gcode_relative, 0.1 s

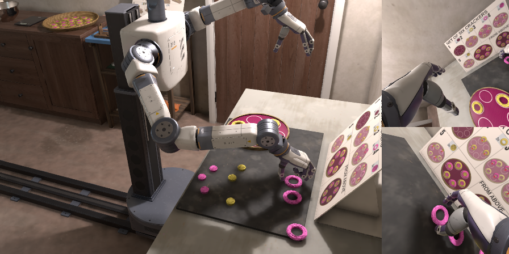R 687 -330 36, 0 -1 -100, 90 43 0, 65, tips 15 7 125, 23 87 126, 6 87 125, -10 40 66, -21 39 60. L 599 -15 356, 0 0 -100, -100 0 0, 96, tips 15 12 123, 21 -106 124, 4 -106 125, -13 -107 122, -28 -104 102. Base. Camera 781 -1353 894, -35 76 -54, 92 38 -6

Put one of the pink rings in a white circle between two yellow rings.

T1 G91 G1 X0.0 Y-0.2 Z-3.0 A0.0 B0.0 C0.0 S64.9
